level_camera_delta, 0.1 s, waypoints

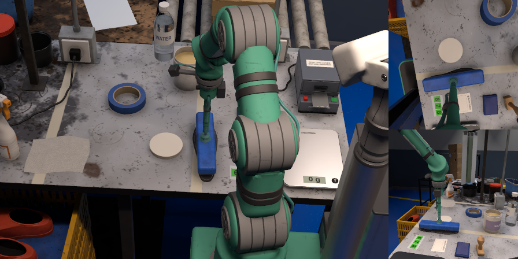R 73 1287 1240, 0 100 0, -2 0 100, 0. Camera 2133, 2 71 70, 100 -3 0

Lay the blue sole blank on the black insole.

R500500500
